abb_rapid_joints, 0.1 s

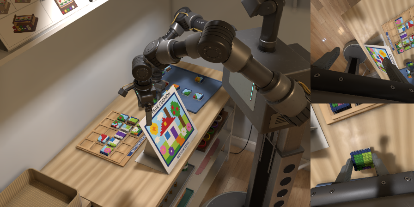R joints 52 82 -89 101 -45 -7 -117, 354 -543 80, 13 12 -98, 65 -76 0, 49. L joints 136 -13 -139 83 -31 50 -166, 536 -20 436, 0 0 -100, 0 -100 0, 110. Torso joints 847. Base. Camera 786 1043 1330, -21 -76 -61, -96 29 -3
T_ROB_R: MoveAbsJ [51.5,81.8,-89.0,100.8,-45.1,-6.9,-116.9], vmax, fine, tool0;
T_ROB_R: g_MoveTo 48.8;
T_ROB_L: MoveAbsJ [136.1,-13.4,-139.4,83.5,-30.5,50.2,-165.7], vmax, fine, tool0;
T_ROB_L: g_MoveTo 110.0;
Set_torso [846.6];
Set_base [0.0,0.0,0.0];

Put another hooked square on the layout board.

T_ROB_R: MoveAbsJ [57.2,73.0,-88.8,99.5,-51.7,-10.5,-110.1], vmax, fine, tool0;
T_ROB_R: g_MoveTo 38.9;
Set_base [0.0,-0.1,0.0];
